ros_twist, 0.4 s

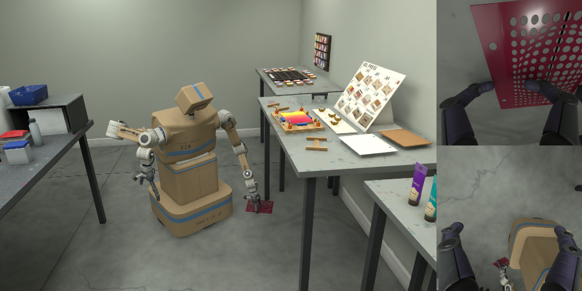R 398 -430 537, -14 0 -99, -98 -12 14, 126, tips 0 -87 138, 0 87 138. L 316 403 2, 17 20 -97, -65 76 5, 47, tips 0 32 130, 0 -32 131. Base. Camera 1831 -901 1412, -77 50 -40, 56 83 -6

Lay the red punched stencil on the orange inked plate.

right_twist: {linear: {x: 0.000, y: 0.000, z: 0.000}, angular: {x: 0.00, y: 0.00, z: 0.00}}
right_gripper: {position: 0.126}
right_thumb: {thumb_x: 0.000, thumb_y: 0.000, thumb_z: 0.000}
right_index: {index_x: 0.000, index_y: 0.000, index_z: 0.000}
left_twist: {linear: {x: 0.000, y: 0.000, z: 0.007}, angular: {x: 0.00, y: 0.00, z: 0.00}}
left_gripper: {position: 0.032}
left_thumb: {thumb_x: 0.000, thumb_y: 0.000, thumb_z: 0.000}
left_index: {index_x: 0.000, index_y: 0.002, index_z: -0.002}
cmd_vel: {linear: {x: 0.000, y: 0.000}, angular: {z: 0.000}}
